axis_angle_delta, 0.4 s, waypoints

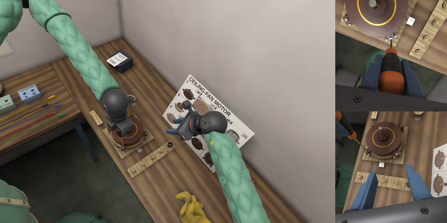R 690 48 1102, -22 62 -76, 94 35 1, 46. L 522 179 1035, 0 0 -100, 19 -98 0, 29. Base. Camera 370 -218 1801, 41 40 -82, 79 -60 10

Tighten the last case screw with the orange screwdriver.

right position: 0.0 0.0 0.0; rotation: -0.32 0.85 -0.41 0.1
left position: 0.0 0.0 -0.9; rotation: 0.00 0.00 -1.00 11.5; gripper: 1.9
base: 0.0 0.0 0.0
